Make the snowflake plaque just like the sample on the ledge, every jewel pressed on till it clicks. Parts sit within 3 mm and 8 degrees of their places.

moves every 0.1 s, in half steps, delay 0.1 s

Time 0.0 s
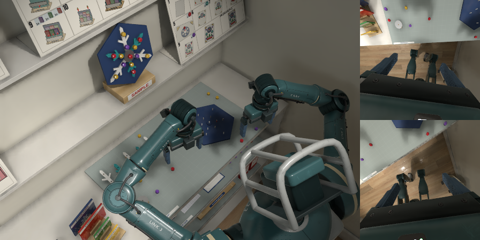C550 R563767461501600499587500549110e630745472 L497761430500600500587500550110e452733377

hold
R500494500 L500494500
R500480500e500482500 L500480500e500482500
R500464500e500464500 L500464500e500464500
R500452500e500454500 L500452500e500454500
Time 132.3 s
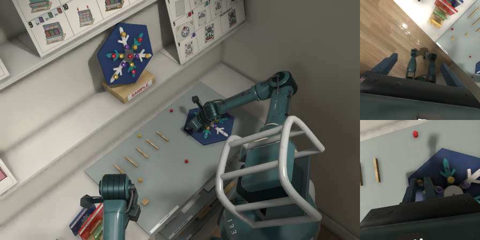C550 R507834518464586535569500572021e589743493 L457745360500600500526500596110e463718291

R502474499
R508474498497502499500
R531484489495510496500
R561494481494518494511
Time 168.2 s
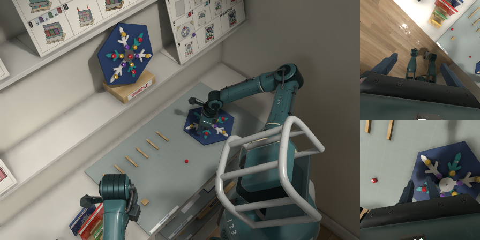C550 R515828505475597506524500597032e591733492 L457745360500600500526500596110e463718291

R453502396500502500500
R454502402
R459508415
R469514432
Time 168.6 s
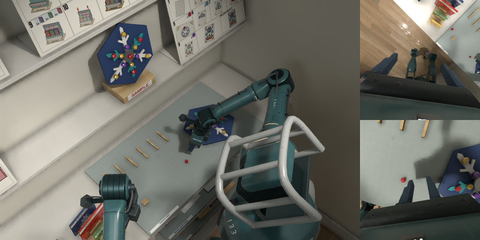C550 R505828483475597507524500597032e585742494 L457745360500600500526500596110e463718291

R482518457
R491518480
R497512495
R500506500
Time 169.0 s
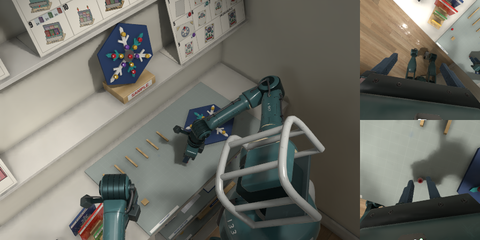C550 R501831472475597507524500597032e579751495 L457745360500600500526500596110e463718291

hold
hold
hold
R500508500
R502514499500500500495
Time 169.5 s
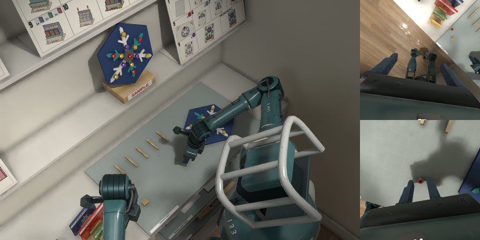C550 R501832472475597506524500597032e579751495 L457745360500600500526500596110e463718291

R502520499
R500522500
R499518498
R500512500
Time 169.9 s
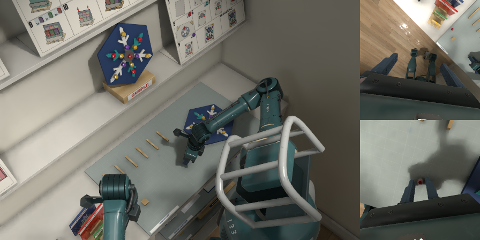C550 R501836472475597506524500597027e578753495 L457745360500600500526500596110e463718291

hold
hold
R500500500500500500473
hold
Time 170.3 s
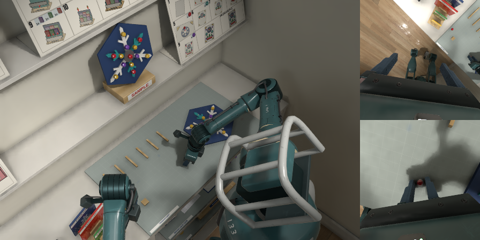C550 R501838472475597506524500597027e578754495 L457745360500600500526500596110e463718291

hold
hold
hold
hold
R500484500
